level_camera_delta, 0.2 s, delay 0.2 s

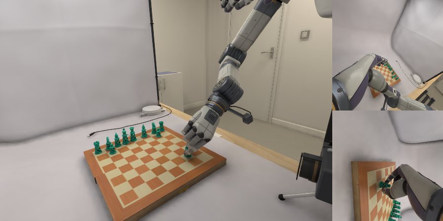R 48 276 448, -62 77 15, -27 -4 -96, 4, tips 16 33 125, 16 59 125, 6 44 67, -10 41 59, -21 41 54. L 182 -104 415, -27 57 77, 94 0 33, 96, tips 15 12 123, 21 -106 124, 4 -106 125, -13 -107 122, -28 -104 102. Camera 325, -2 31 95, 100 7 0

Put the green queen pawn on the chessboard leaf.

R500505500500500500496t501506499i501494498m500500500r500500500l500500500 L500500500
